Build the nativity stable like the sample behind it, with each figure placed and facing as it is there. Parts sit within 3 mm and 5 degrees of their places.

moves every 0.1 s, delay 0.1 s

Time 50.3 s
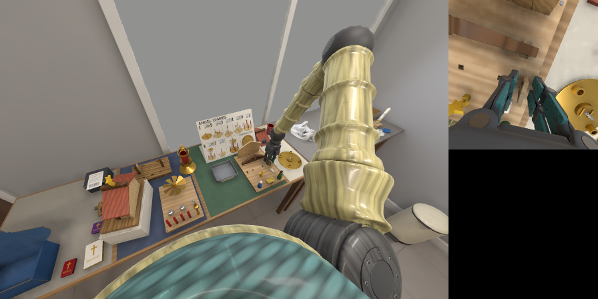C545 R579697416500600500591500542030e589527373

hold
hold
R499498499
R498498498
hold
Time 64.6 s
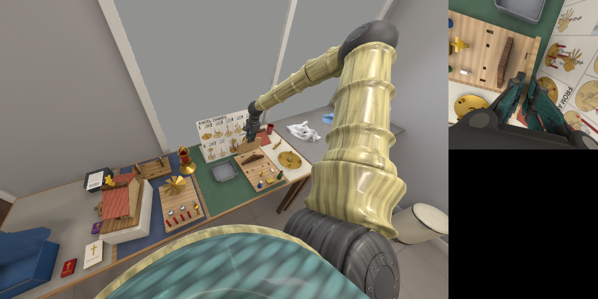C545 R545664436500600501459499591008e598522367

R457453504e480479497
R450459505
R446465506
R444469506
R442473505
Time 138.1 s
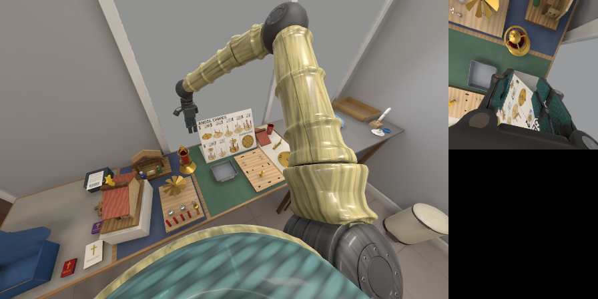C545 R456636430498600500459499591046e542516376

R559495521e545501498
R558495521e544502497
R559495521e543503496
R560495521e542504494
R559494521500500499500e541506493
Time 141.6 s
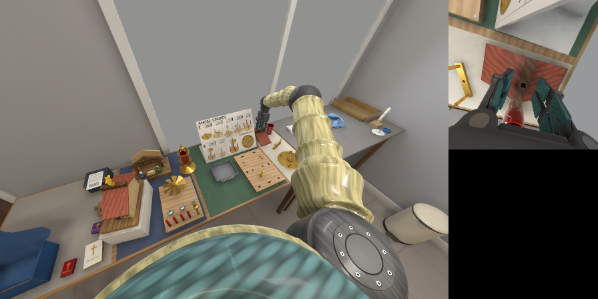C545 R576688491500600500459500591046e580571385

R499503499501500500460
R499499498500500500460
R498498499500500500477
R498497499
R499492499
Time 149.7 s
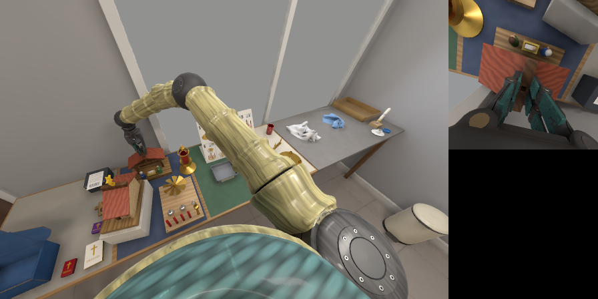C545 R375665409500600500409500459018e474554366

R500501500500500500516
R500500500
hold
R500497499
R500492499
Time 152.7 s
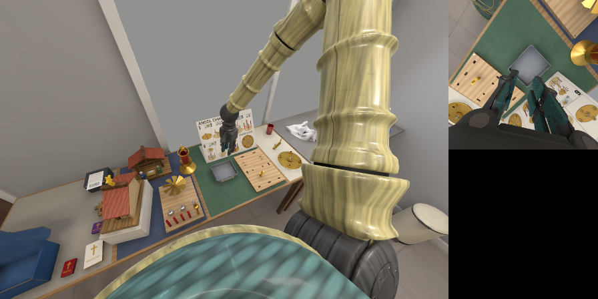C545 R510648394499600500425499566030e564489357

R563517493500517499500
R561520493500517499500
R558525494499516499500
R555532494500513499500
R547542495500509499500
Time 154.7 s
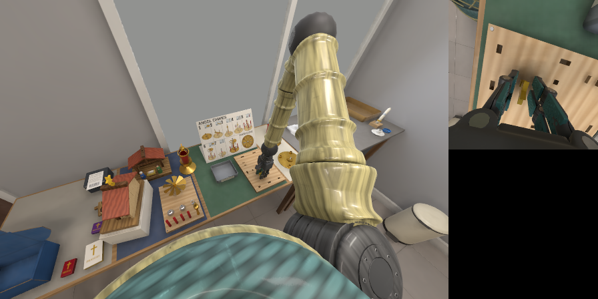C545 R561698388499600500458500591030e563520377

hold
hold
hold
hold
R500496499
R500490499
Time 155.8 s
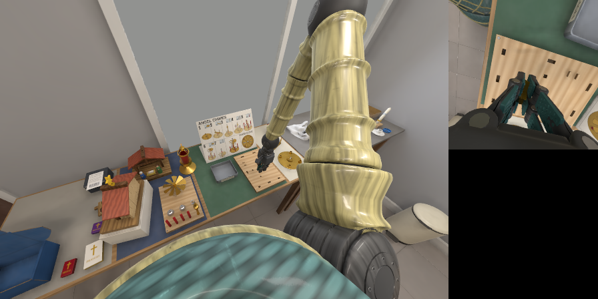C545 R558682388499600501459499591007e569508370

R452457503e493470480
R445464504e486476485
R442469504
R442472504
R440474505
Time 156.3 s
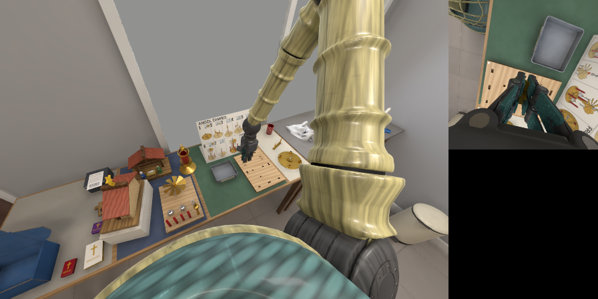C545 R530661390500600500459500591007e562492359

R439476505
R439478505
R438479506
R438480507
R439481507
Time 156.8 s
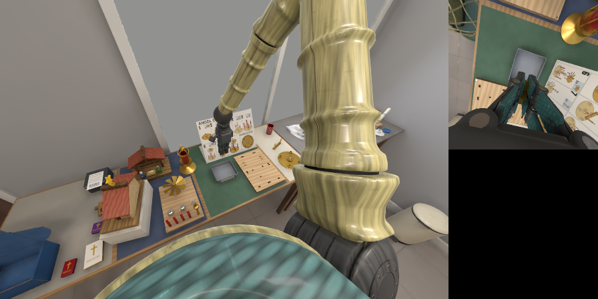C545 R497648394500600500459500591007e547487356

R439482507
R438482507
R437482507
R437483508
R437484508
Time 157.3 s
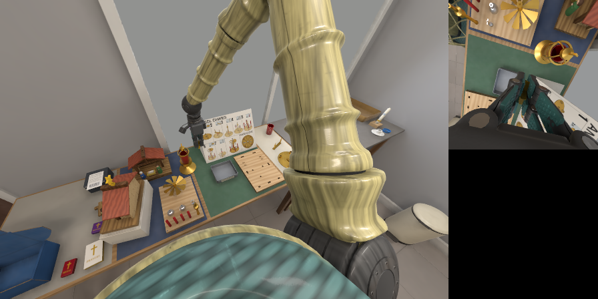C545 R463638398500600500459500591007e530488355

R438486508
R437487509
R437488509
R437490508e464520502
R436494508
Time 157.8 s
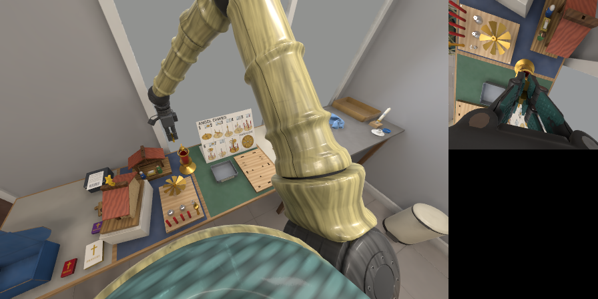C545 R428630403500600500459500591007e510494355

R436499509
R436504509
R437511507
R440521506
R445531506
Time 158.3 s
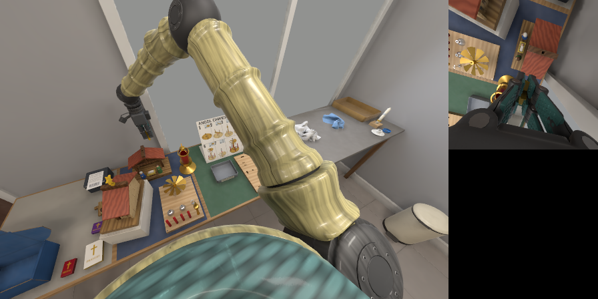C545 R393632407500600499459501591007e486511356

R456537505
R470539503
R484533501
R495523501
R501513501
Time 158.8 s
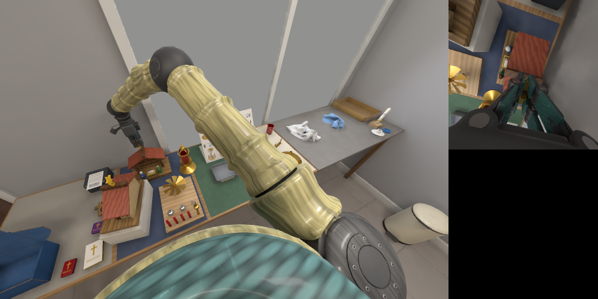C545 R375651408500600499459500591007e468535356

R502506500
hold
hold
hold
R500500501
R500502501
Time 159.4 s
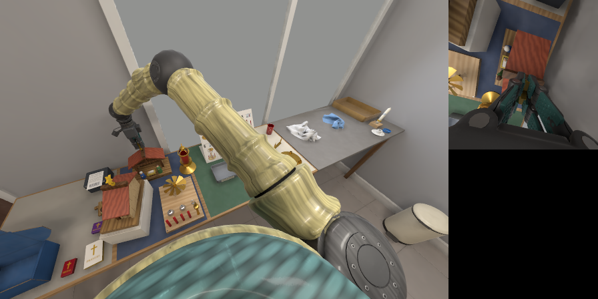C545 R375653408499600500459500591007e467537356

R501504500
R501505500
R500505500
R500505500
R500505500
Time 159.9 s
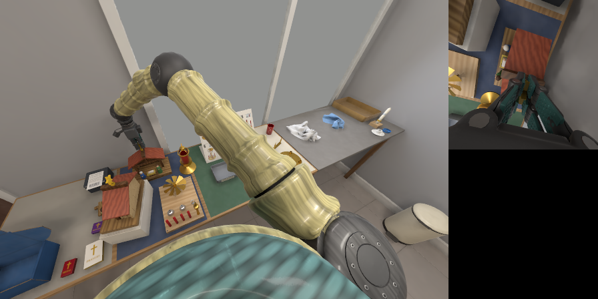C545 R376655409499600500459500591007e467538356

R500505500
R500505499
R500505499
R500503500
hold
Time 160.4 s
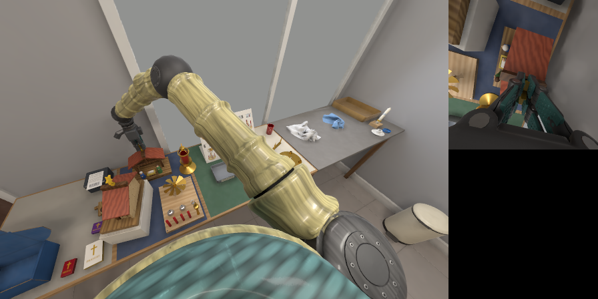C545 R376658409499600500459500591007e466540357

hold
R500501500499501500517
R500500500
R500499500500500500500
R500497500
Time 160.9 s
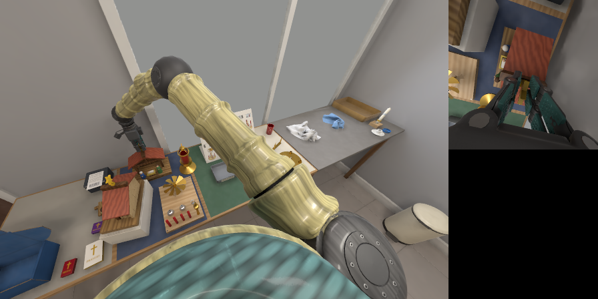C545 R376658409499600499459500591024e467540357

R500493499
R500488499
R500478500
R500471500500500500504
R500468500
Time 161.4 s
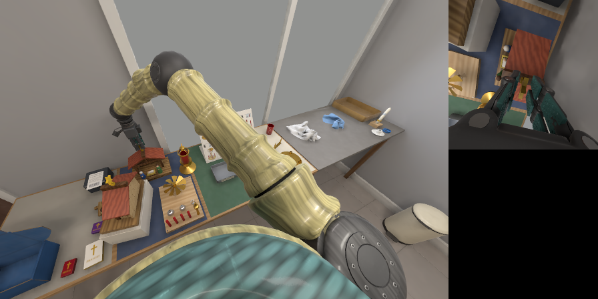C545 R376652409499600500459500591024e467536356

R500470499500500500532
R500472500
R500473500500500500540
R500469500500500500540e507486499
R500468499499500500540
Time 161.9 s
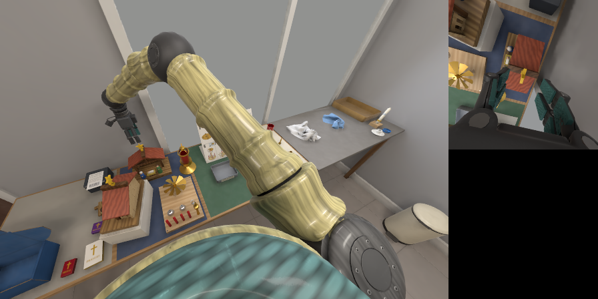C545 R376636409499600500459499591070e470526354

R500475500499500500519
R500485500
R500494499
hold
R500500500
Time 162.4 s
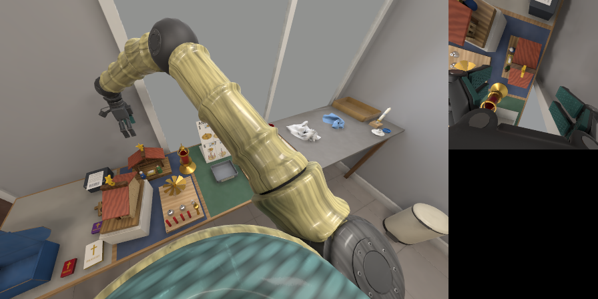C545 R376625409499600499459500591112e473521353

hold
hold
hold
hold
hold
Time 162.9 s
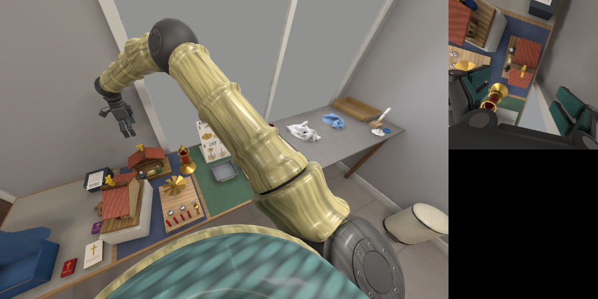C545 R376625409499600499459500591112e473522353

hold
hold
hold
hold
hold
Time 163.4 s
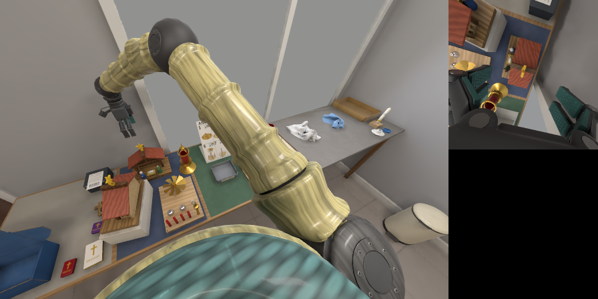C545 R376625409499600499459500591112e473522353

done
